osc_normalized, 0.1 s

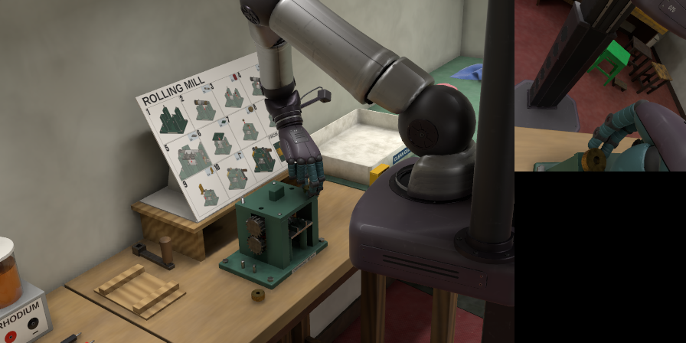R 386 -201 158, 0 0 -100, -79 62 0, 21, tips 15 29 125, 24 65 126, 7 64 126, -10 40 66, -21 39 59. Camera -195 950 798, 48 -77 -42, -86 -50 -6

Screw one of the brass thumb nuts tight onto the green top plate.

[0.000, -0.002, -0.003, 0.000, 0.002, -0.028, 0.92, 0.007, 0.003, -0.003, 0.000, 0.000, 0.000, 0.000, 0.000, 0.000, 0.000, 0.000, 0.000, 0.006, 0.000, -0.006]
